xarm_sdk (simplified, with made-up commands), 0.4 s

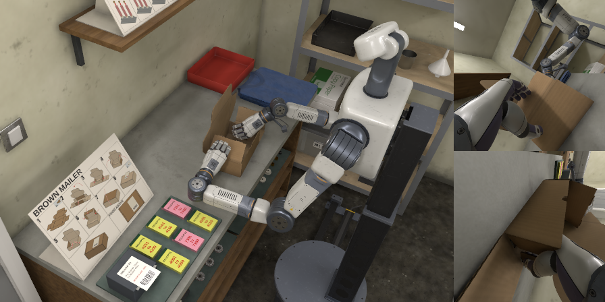R 558 -98 23, 76 -6 -65, 1 100 -9, 0, tips 15 42 123, 22 55 125, 4 55 125, -12 55 121, -27 55 109. L 522 132 93, 30 -81 -51, 24 58 -78, 73, tips 15 -3 124, 21 -91 125, 4 -91 126, -13 -92 121, -28 -93 107. Base. Camera -47 1267 1346, 31 -65 -69, -88 -48 5
right.set_servo_cartesian([558.2, -97.7, 22.5, -172.5, 49.0, -174.6])
right.set_gripper_position(0)
right.move_thumb(14.6, 42.1, 122.5)
right.move_index(21.7, 55.3, 124.8)
right.move_middle(4.0, 54.9, 124.9)
right.move_ring(-11.9, 54.6, 120.8)
right.move_little(-27.1, 55.3, 109.1)
left.set_servo_cartesian([521.8, 132.3, 93.3, -123.0, 21.7, -173.0])
left.set_gripper_position(648)
left.move_thumb(14.6, -2.7, 124.4)
left.move_index(21.1, -91.3, 125.2)
left.move_middle(3.6, -90.6, 125.5)
left.move_ring(-12.6, -91.6, 121.3)
left.move_little(-27.7, -93.0, 107.5)
base.move(0.0, 0.0, 0.0)

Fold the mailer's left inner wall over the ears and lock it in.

right.set_servo_cartesian([561.6, -98.0, 18.8, -172.4, 52.2, -174.1])
right.set_gripper_position(5)
right.move_thumb(16.0, 58.6, 114.9)
right.move_index(20.6, 44.4, 120.6)
right.move_middle(4.2, 50.9, 123.3)
right.move_ring(-11.8, 54.2, 120.6)
right.move_little(-27.0, 55.2, 109.0)
left.set_servo_cartesian([523.2, 132.1, 92.1, -123.2, 21.6, -173.0])
left.set_gripper_position(640)
left.move_thumb(14.6, -2.6, 124.4)
left.move_index(21.2, -89.7, 125.3)
left.move_middle(3.6, -90.4, 125.5)
left.move_ring(-12.6, -91.8, 121.3)
